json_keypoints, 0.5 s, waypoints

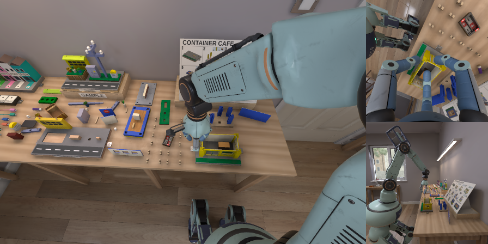R 298 176 921, -11 -5 -99, 99 -2 -10, 33, tips 0 -25 146, 21 13 146, -21 13 146. Base. Camera 45 212 1448, 54 2 -84, 4 -100 0
{"arm": {"points": [311.1, 181.9, 1040.0, 272.0, 176.7, 923.6, 325.0, 175.6, 918.0], "thumb": [0.0, -24.6, 146.3], "index": [21.3, 12.6, 146.2], "middle": [-21.3, 12.5, 146.2]}, "base": [0.0, 0.0, 0.000]}

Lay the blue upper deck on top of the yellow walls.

{"arm": {"points": [310.9, 182.5, 1039.9, 271.9, 177.2, 923.5, 324.7, 176.1, 918.0], "thumb": [0.0, -24.7, 146.2], "index": [21.4, 12.6, 146.1], "middle": [-21.4, 12.6, 146.2]}, "base": [-4.4, 82.1, 0.000]}
